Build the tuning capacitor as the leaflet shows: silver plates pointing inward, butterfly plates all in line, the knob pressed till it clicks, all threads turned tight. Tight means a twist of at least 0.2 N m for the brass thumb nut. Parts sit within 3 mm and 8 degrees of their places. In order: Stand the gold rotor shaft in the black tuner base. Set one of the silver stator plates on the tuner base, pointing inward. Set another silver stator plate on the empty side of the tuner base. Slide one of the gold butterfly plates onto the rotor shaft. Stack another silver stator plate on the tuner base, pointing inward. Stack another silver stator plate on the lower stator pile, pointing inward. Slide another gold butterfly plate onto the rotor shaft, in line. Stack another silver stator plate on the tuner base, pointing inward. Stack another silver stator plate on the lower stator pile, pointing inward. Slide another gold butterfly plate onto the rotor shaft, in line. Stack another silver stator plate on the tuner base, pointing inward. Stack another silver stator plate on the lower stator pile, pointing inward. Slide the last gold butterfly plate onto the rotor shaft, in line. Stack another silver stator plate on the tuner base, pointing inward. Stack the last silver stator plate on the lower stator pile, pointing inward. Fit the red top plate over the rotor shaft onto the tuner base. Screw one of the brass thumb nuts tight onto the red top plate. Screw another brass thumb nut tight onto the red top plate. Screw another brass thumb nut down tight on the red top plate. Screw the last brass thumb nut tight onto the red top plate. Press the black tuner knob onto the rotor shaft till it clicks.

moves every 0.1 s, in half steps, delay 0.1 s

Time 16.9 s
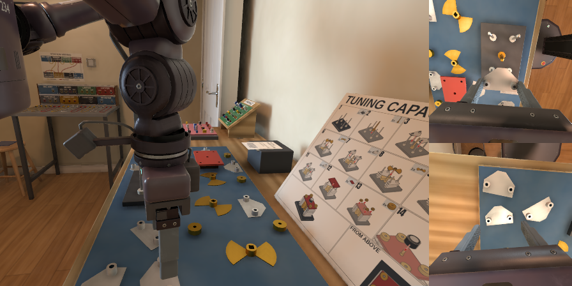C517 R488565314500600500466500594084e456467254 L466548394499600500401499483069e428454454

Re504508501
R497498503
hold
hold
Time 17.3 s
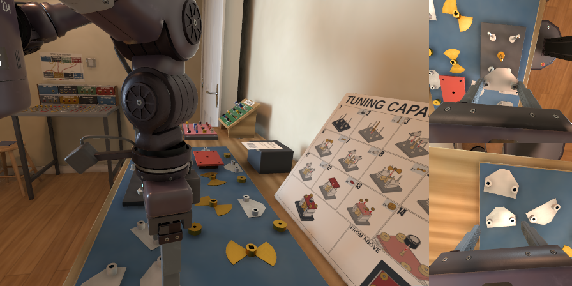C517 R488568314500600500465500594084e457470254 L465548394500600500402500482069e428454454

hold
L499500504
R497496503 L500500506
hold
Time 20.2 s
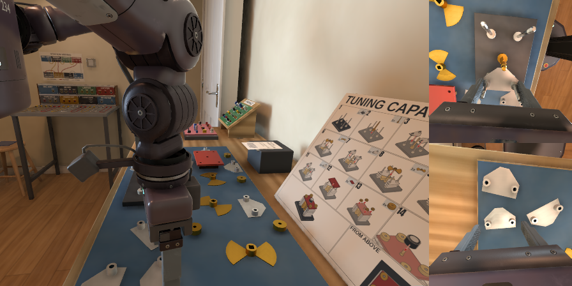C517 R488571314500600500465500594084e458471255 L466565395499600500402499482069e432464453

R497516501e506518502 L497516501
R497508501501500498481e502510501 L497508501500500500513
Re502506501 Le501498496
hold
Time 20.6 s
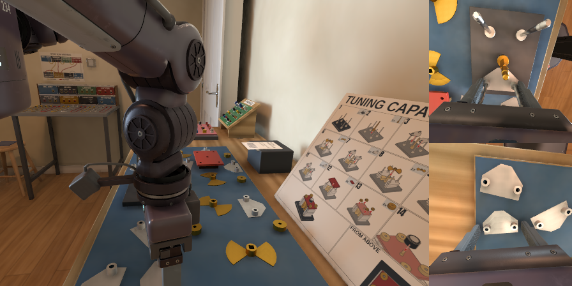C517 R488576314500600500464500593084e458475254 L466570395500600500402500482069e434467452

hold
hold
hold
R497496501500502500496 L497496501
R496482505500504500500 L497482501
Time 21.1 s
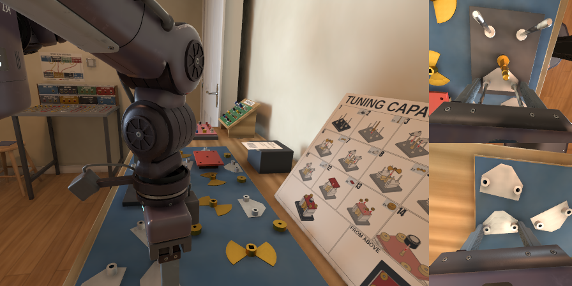C517 R488576314500600500465500594069e458475254 L466571395499600500402499482082e434466452

R494462511500508500500 L497460501
R490430528500524500500 L497430501
R482406549500542500500 L497410503500500500460
R474400572500562500500e524442545 L496424505500498500460e480458503
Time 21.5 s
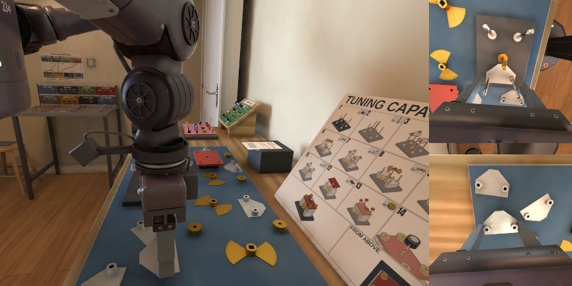C517 R487564319500600501478500598069e458473254 L466559395500600500402500482082e431462453

R469412591499578502500e531418568 L497450508500496500460
R468442601499588502500e538434584 L503474527500490500500
R466472605500592500500e541466587 L507492551500482500500
R466490605500594500500e536470594 L511500581500472500460
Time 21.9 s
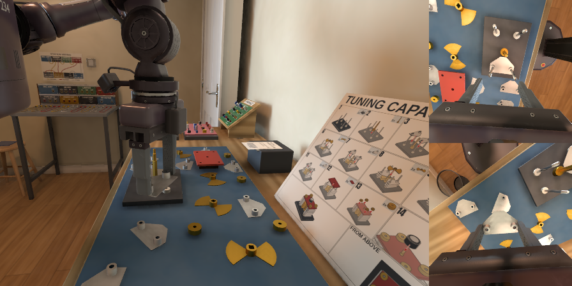C517 R480549339500600500537500593069e464459268 L466550399500600500403500476067e427455455

R465496602500594500500e532478601 L514500603500464500473
R464496600502590501500e527492597 L514498614498460499500
R467500592502582501500e516488591 L514500615501460498500
R474500573501566498500e508488577 L514512614503460499500
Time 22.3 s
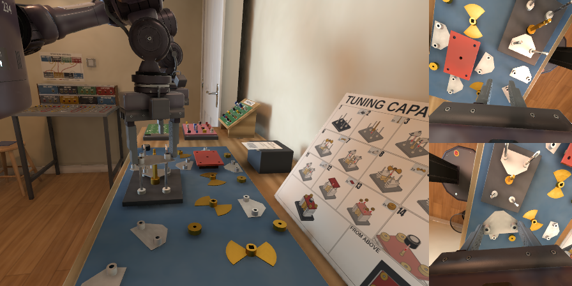C517 R473548361500600500588500548069e471454289 L470550422500600499413499451033e418457466

R482498551501548498500e506500553 L514530609500460500500
R489500526502528501500e505506527 L513558594500466500500
R497500508502512501500 L510576572502474501500
R498500499 L507564541503484499500
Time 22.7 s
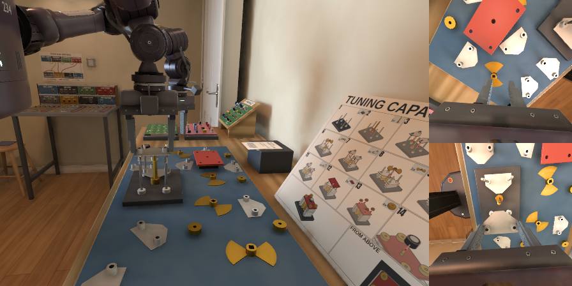C517 R470548371500600500598500519069e472453301 L473560445500600499430499429033e410463474

L502542513501494498500
R497498497500500500500 L497518501
L498504499
L499498497
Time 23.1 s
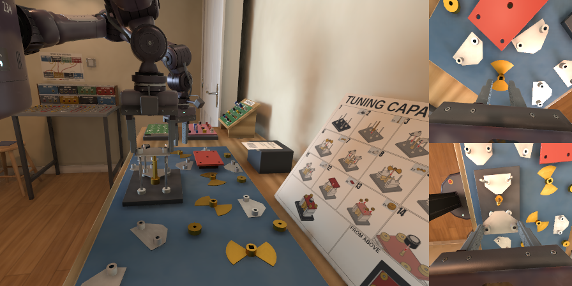C517 R470548371500600500598500518069e473453301 L474568449500600499434500425033e411468475

hold
hold
hold
R498500495 L499496496
R498500493 L500496494
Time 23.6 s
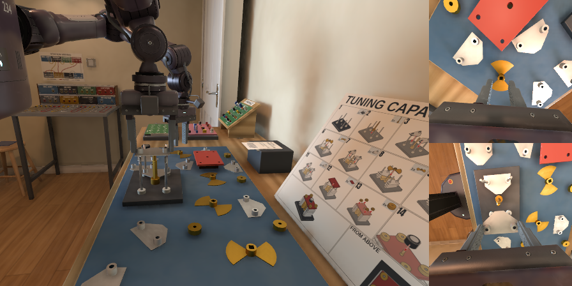C517 R470548371500600500598500518069e473453302 L474568448500600500434500425033e411468475

hold
L497498497500498500500
hold
hold
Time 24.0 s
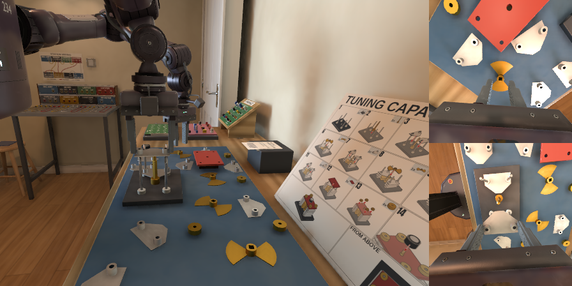C517 R470548371500600500598500518069e473453301 L474567448500600500434500425033e411468475

hold
R499502497 L499498497
R499506497
R498510499
R498510499
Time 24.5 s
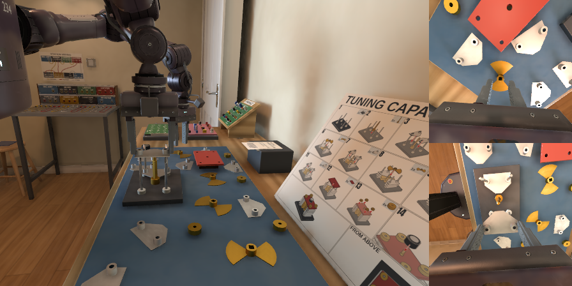C517 R470549371500600500598500518069e473454301 L474567448500600499434500425033e411468475

R499510497
R499510497
R499510497
R497510497
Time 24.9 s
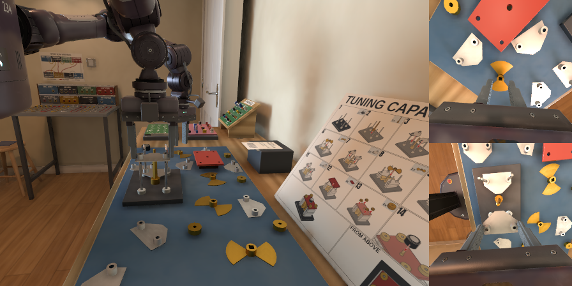C517 R470552371500600500598500518069e473455302 L474567448500600499434500425033e411468475

R497510497
R498510499
R498508499
R499506497
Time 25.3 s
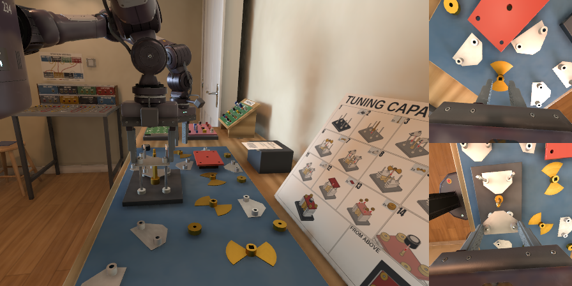C517 R470554371500600500598500518069e474457302 L474567448500600499434500425033e411468475

hold
hold
R498514499
R498532499 L499502497
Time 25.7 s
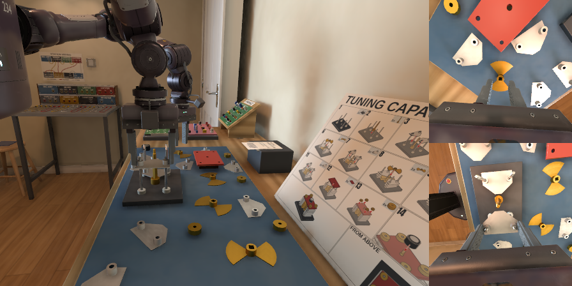C517 R470555371500600500598500518069e474457302 L474567448500600499434500425033e411468475

R499550497 L498516499
R499558497e510526514 L498532499
R499548497e507522515 L499534497
R499530497 L499526497
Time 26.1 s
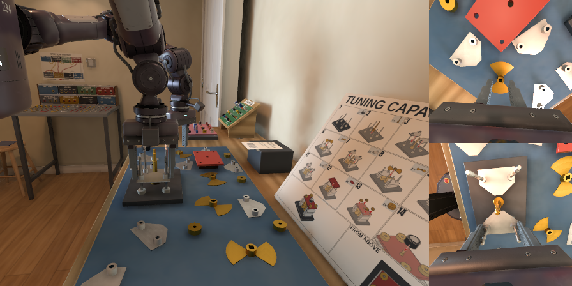C517 R470565371500600500598500518069e476462305 L474571448500600499434500425033e412470475

R499516497 L497516497
R497508497500500500513 L497508497500502500481
hold
hold
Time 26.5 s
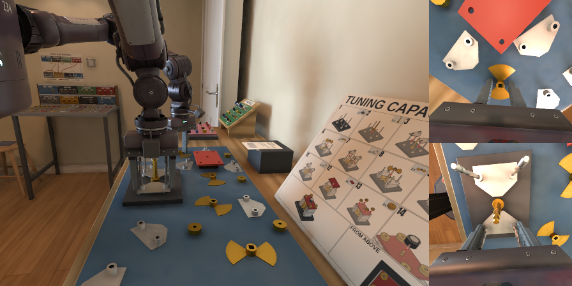C517 R470570371500600500598500518069e477465306 L474576448500600499434499425033e413472475

R498500499
hold
hold
R499496497 L499496497
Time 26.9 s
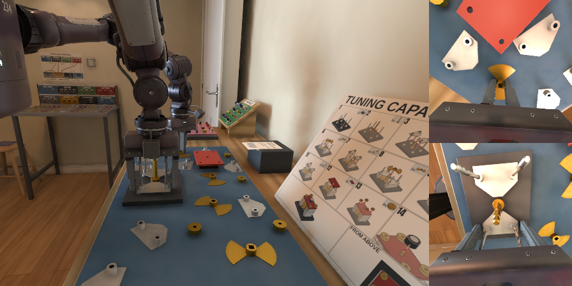C517 R470570371500600500598500518082e477465307 L474576448500600499433499425017e413472475

R499478497 L499482496503500499496
R499456497 L498462489
R499426497 L496432471500498500500e498468493
R497408497500500500503 L492406450e500456487
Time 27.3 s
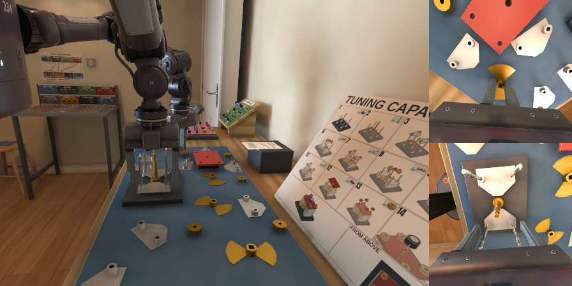C517 R470564371500600500598500518082e476462305 L474570446500600500434500425017e413470475

R496426492500498500500 L491398425500496500500e509456480
R499456485500492500500 L490408405500494500500e521448465
R500480460500474500500 L490438397499494502500e534452453
R499494427500454500503 L489468390499494502500e543472452
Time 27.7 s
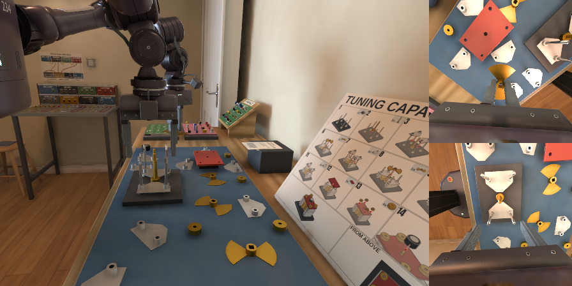C517 R470550369500600500597500524085e473454300 L472550429501600500436501423017e413459471

R498500399500436500500 L488486385500494500500e550492450
R496500382500422500500 L488494387500494500500e552496444
R494500375500418500500 L487498389500494500500e547482434
R496500375500416500500 L488498392e545480429
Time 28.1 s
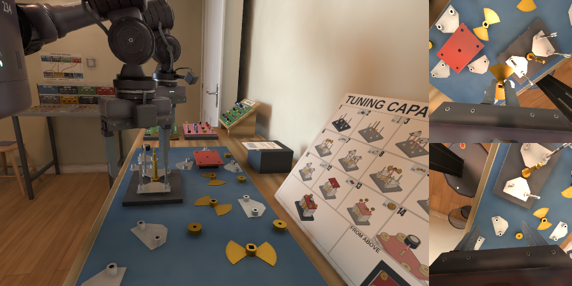C517 R470550346500600500573500569085e468453280 L470547404500600500440500420017e423455460

R496510375498416499500 L489500407498496499500e539494438
R495524379498418499500 L491500425498496499500
R495554396498426499500 L492500450500496500500
R496576418498440499500 L495498473
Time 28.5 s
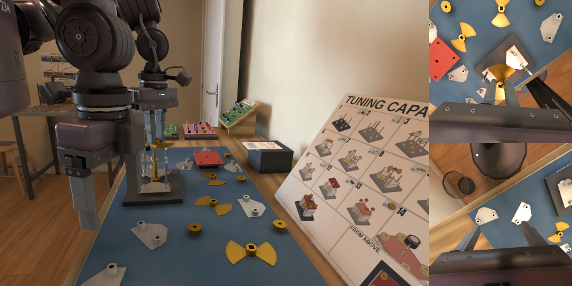C517 R469554319500600501519499598085e453461253 L468548385500600500442500418017e431452446

R497570448497464501500e476562466 L497498490
R497546478498484499500e492542487 L498498499498500499500
R498522495e501518498
hold
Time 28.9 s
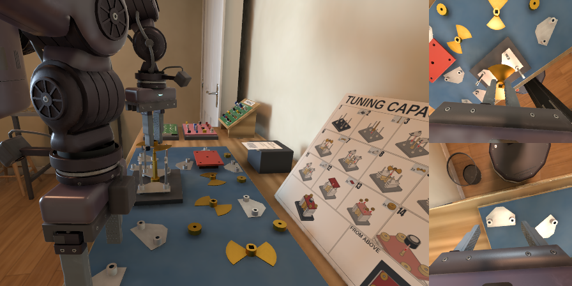C517 R468567309500600500495500600085e446474244 L468548382500600500443500418017e433453443

R498498499
R498498499500500500500
hold
hold
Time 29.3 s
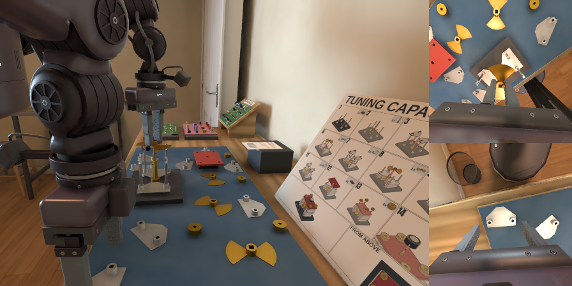C517 R469568309500600500495500600085e446475244 L468547382500600500443500418017e433453443

hold
R497498503 L496500505
R496498505 L495500507
R496498505
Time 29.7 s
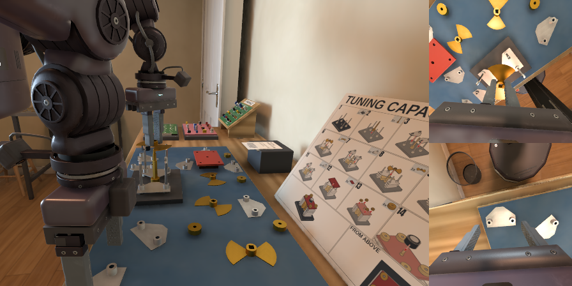C517 R469568309500600500495500600085e446475244 L468548383500600500443500418017e433453444

hold
hold
L497500501
R497498501 L497504501
L497508501
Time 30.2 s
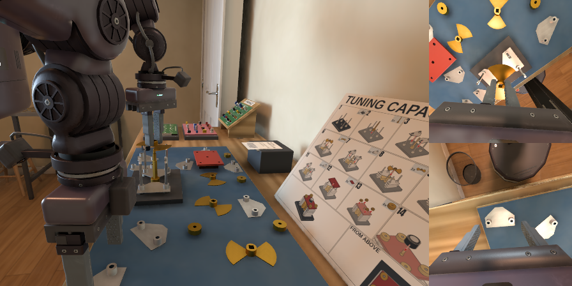C517 R468568310500600500495500600085e446475244 L468548383500600500443500418017e433453444

L497514501
L497518501
L497520501
L497520501
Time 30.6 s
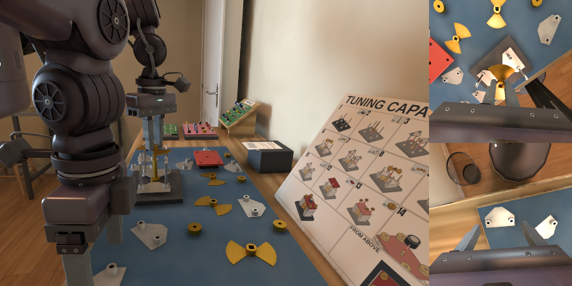C517 R468568310500600500495500600085e446475244 L468551383500600500443500418017e434455444

L497522501
L497522501
L497522501
L497520501
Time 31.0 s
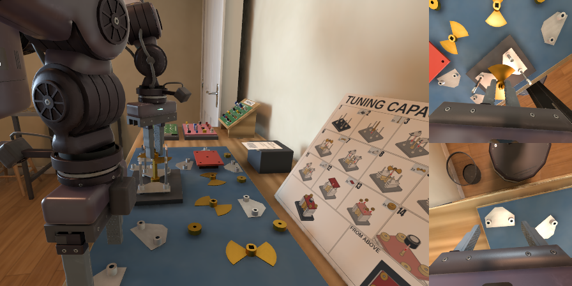C517 R468568310500600500495500600085e446475244 L468556383500600500443500418017e435458443

L497512501
hold
hold
hold
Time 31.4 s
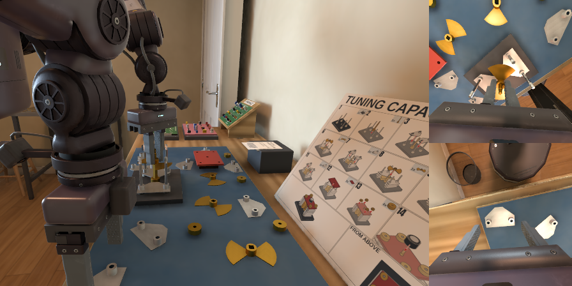C517 R468568310500600500495500600085e446475244 L468559383500600500443500418017e436460443

hold
hold
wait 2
R497516501 L497522501e507508492
R498532499e509516503 L497544501e512520490
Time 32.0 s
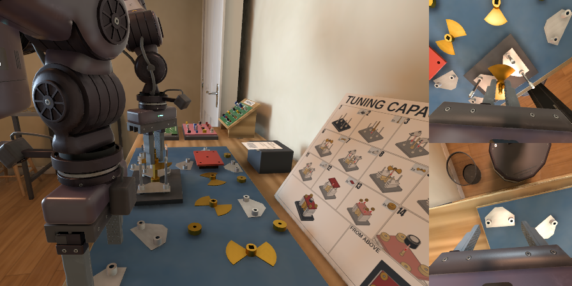C517 R468568310500600500495500600085e446475244 L468559383500600500443500418017e436460443

R498534499e509522503 L497544501e512524491
R498526499e506516502 L498530499
R497514501e504510501 L497516501
R497506503500500500480e507508505 L497506501500500500513
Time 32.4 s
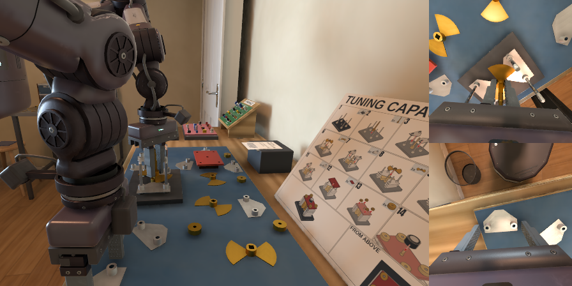C517 R469575309500600500495500600085e448478245 L468568383500600500443500418017e438464442

L497502501
R497500501
hold
hold
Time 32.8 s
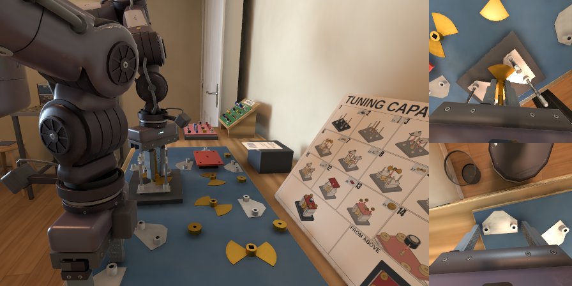C517 R468576310500600500495500600085e448479245 L468569383500600500443500418017e439464441

hold
hold
hold
R497496501 L497496501
R499482504501502498500 L497478501
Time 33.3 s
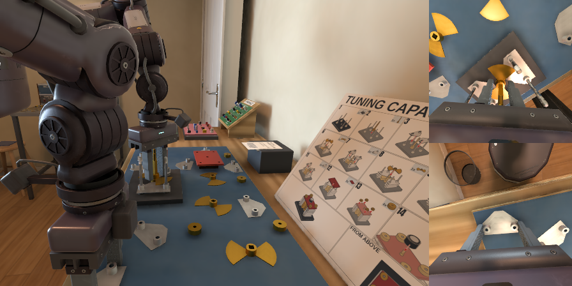C517 R468576310499600500495500600069e448479245 L468569383500600500443500418030e439464441

R498460512501508498500 L497456501
R497430531498520499500 L496426501
R498406552497534501500 L495408502500500500540
R499400578500550500500e550426561 L495428507500502500540
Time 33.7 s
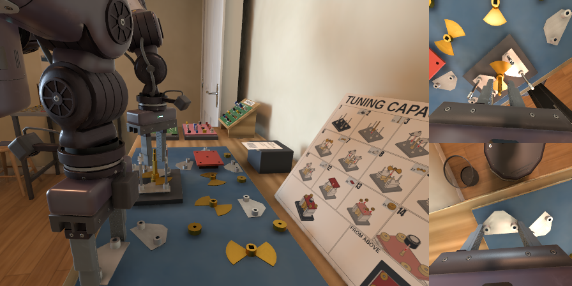C517 R469564314500600500506500600069e449477246 L468557382500600500443500418030e436459443

R501412598500564500500e557404584 L491460514500508500540e482474508
R501442609499572502500e558416604 L478482539500528500540e473478527
R499472614500576500500e558446610 L464496566500550500540e461482550
R498490616500578500500e553474613 L451512589500568500536e450490569
